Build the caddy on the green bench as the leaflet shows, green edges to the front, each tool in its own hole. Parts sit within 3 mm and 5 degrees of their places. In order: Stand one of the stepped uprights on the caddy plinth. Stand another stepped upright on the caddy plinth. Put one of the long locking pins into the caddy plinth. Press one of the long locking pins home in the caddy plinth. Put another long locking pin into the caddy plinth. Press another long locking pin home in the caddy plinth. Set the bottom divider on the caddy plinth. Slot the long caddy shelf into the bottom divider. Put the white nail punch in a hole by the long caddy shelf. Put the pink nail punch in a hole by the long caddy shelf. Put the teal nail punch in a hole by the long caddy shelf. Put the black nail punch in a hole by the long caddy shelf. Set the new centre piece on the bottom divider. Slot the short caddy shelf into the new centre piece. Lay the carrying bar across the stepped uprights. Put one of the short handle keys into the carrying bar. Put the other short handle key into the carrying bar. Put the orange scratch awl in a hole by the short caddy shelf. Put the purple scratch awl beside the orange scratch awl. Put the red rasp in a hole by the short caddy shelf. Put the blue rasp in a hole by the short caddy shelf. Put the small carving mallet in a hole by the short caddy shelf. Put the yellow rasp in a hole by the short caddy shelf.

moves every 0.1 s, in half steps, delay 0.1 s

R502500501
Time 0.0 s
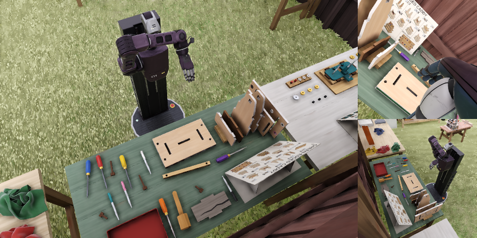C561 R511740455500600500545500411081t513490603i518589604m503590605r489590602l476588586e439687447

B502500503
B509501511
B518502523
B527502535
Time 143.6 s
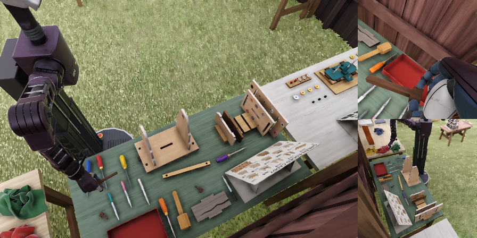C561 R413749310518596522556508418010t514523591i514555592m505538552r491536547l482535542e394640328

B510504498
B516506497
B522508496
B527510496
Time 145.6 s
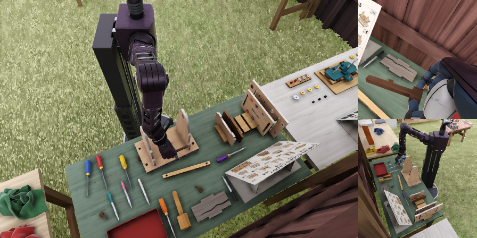C561 R499749346520596519545508411010t514523591i514555592m505538552r491536547l482535542e481641366

B568524488
B567524488
B566523488
B563522489
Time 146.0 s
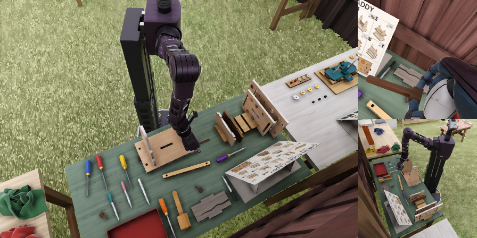C561 R523749354521596519542508410010t514523591i514555592m505538552r491536547l482535542e507641375

B561522490
Rt503521487 B558521490
B555520490
B551518491
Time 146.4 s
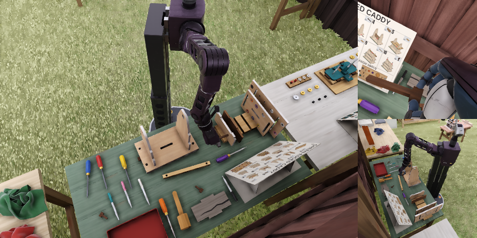C561 R545749361521596518539508408010t514523591i514555592m505538552r491536547l482535542e530641382

B546517492
B542516493
B538514493
B534512494
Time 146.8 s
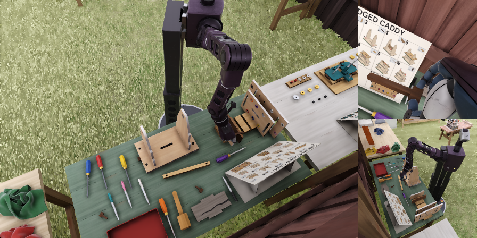C561 R562749365522596517537508408010t515523591i514555592m505538552r491536547l482535542e546641387

B528510495
B523508496
B518506497
B512504498
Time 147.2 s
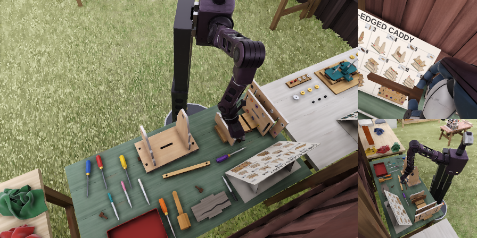C561 R571749367522596517536509407010t515523591i514555592m505538552r491536547l482535542e556641389

B507503499
hold
hold
hold
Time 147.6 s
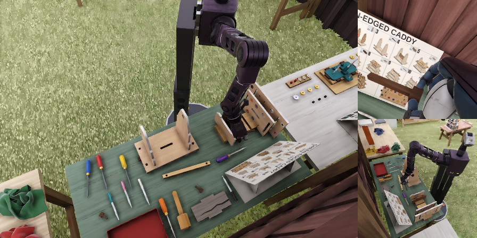C561 R573749368522596517536508407010t515523591i514555592m505538552r491536547l482535542e558641389

hold
hold
hold
R496502504500510500500
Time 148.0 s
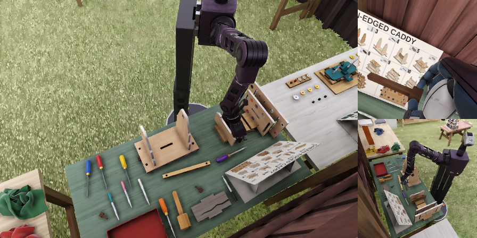C561 R572749368522596517536508407010t515523591i514555592m505538552r491536547l482535542e558641389

R487508507499522502500
R480512508497532501500
R478514509497536501500
R474516512497540501500
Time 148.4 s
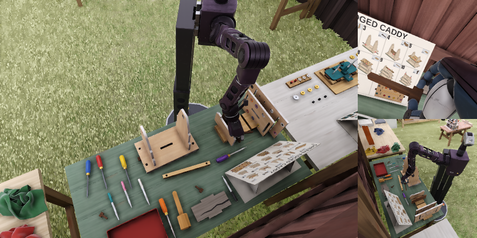C561 R568752369525596511514507401010t515523591i514555592m505538552r491536547l482535542e560643389

R471516513499540502500
R471516513499540502500
R469518513499540502500
R466520514498540504500
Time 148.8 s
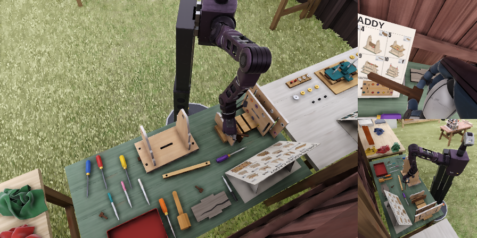C561 R563755370526597504489507401010t515523591i514555592m505538552r491536547l482535542e562647387

R465520516498538504500
R466520519499538502500
R466520519499540502500
R465522521501540503500
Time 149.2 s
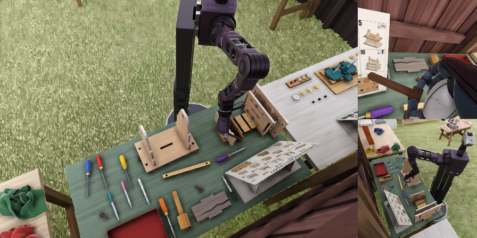C561 R555760373524597496459506409010t515523591i514555592m505538552r491536547l482535542e561652385

R464522522500540504500
R463524524501540503500
R465524525501540503500
R466524528501540503500
